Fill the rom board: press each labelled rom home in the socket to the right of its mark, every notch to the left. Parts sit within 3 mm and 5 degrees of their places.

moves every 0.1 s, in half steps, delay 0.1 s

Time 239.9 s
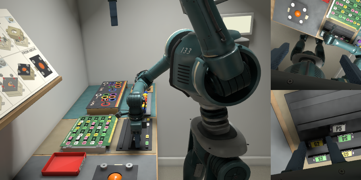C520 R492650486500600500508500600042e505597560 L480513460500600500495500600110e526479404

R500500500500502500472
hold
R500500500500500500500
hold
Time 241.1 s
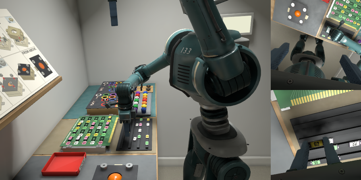C520 R479640494500600500509500600030e502589565 L480513460500600500495500600110e526479404

R405498556
R405498554500500502500
R403500555
R405504554
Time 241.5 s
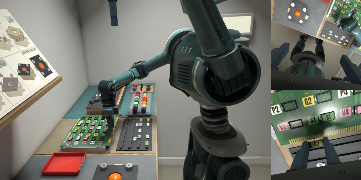C520 R458640505500600500509500600030e501584567 L480513460500600500495500600110e526478404

R417510546
R436516536
R462516522
R484508508
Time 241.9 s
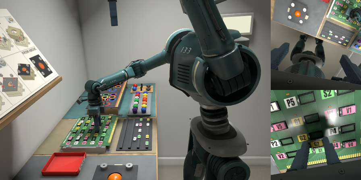C520 R442642514500600500509500600030e498582566 L480513460500600500495500600110e526478404

hold
hold
R500508500
R498516500
R499518498
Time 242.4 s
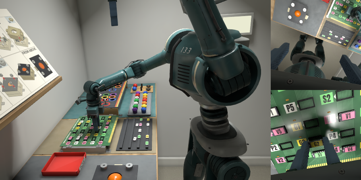C520 R441643515500600500509500600030e497582565 L480513460500600500495500600110e526478404

R500514498
R500520500
R500528500
R502530500
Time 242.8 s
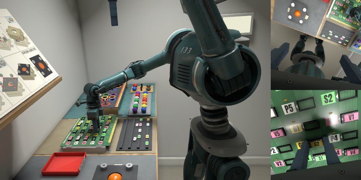C520 R441645515500600500509500600030e497583564 L480513460500600500495500600110e526478404

R500524500
R502512500
R502498500
R502494500
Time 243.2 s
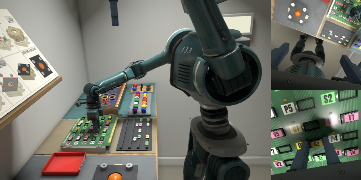C520 R441646515500600500509500600030e497583564 L481513460500600500495500600110e526478404

hold
hold
hold
R500494500500498500512
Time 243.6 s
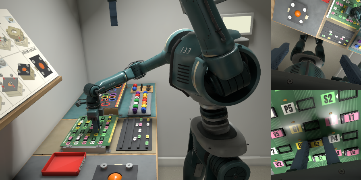C520 R441646515500600500509500600030e497583564 L480513460500600500495500600110e526478404

hold
hold
hold
R500498500
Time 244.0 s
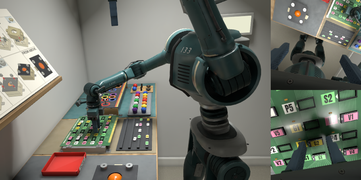C520 R441645515500600501508500600042e497582564 L480513460500600500495500600110e526478404

R500488500
R504478499500506502500
R520480494500530500500
R540486489498556500500
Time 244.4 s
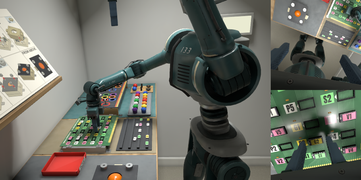C520 R441643515499600500509500600042e497582565 L480513460500600500495500600110e526478404

R555494484498582500500e525522514
R559496485500600500500
R563500484500608498500
R561500484500608498500
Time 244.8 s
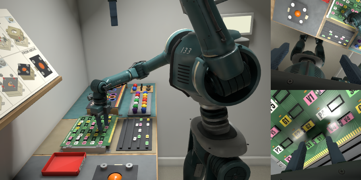C520 R452641512499600500560500580042e502585568 L480513460500600500495500600110e526479404

R561502484499608498500
R561500484498610500500
R563502484500610500500e535534500
R563502484500610498500e534538496
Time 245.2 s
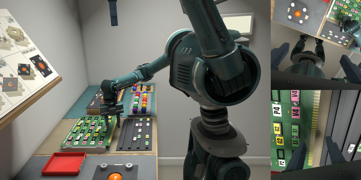C520 R464640509500600500599500515042e508590570 L480513460500600500495500600110e526478404

R562502482500610498500e534538494
R561500484500610500500e532532495
R561502484500610500500e529520501
R561506484500608500500e519506507
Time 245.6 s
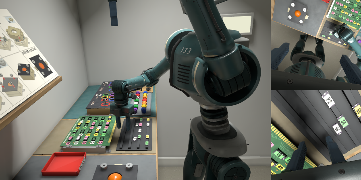C520 R478640505500600500580500440042e515597569 L480513460500600500495500600110e526478404

R561512484500604500500e521510505
R557516485500596500500e519510505
R544520488499578498500e520512501
R526522494499558498500e519514496
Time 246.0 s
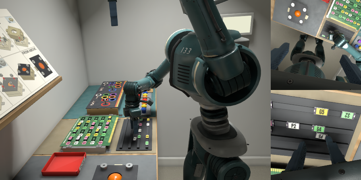C520 R490642502499600500519500402042e520600570 L480513460500600500495500600110e526479404

R513516497500534500500e514512495
hold
hold
hold
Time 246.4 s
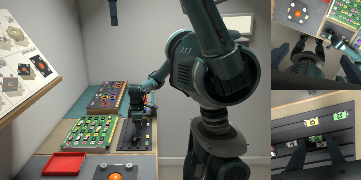C520 R494645501500600500491500400042e523602570 L480513460500600500495500600110e526478404

R500514500
R500526498
R500524498
R500514500500498500472
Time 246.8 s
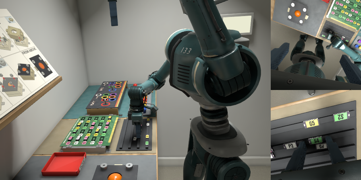C520 R494648501500600500491500400042e524602570 L480513460500600500495500600110e526478404

R500508500
R500504500500500500500
hold
R500498500
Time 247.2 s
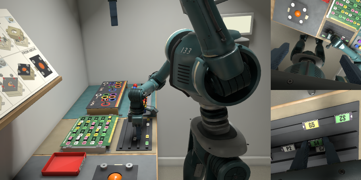C520 R494650501500600500492500400031e524602570 L480513460500600500495500600110e526478404

R500486500
R497472503500496500500
R487460513500472500500
R473454527500444500500
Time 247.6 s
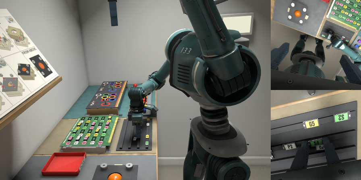C520 R494647501500600500493500400030e523602570 L480513460500600500495500600110e526478404

R457462543500416500500
R446476553500400500500
R443490559500394500500
R443496559500392500500
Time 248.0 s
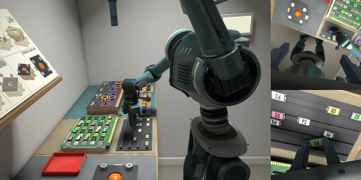C520 R486640509500600500545500411030e519591577 L480513460500600500495500600110e526478404

R441500560500390500500
R441500560500392500500
R440500562500390502500
R441498560500390502500
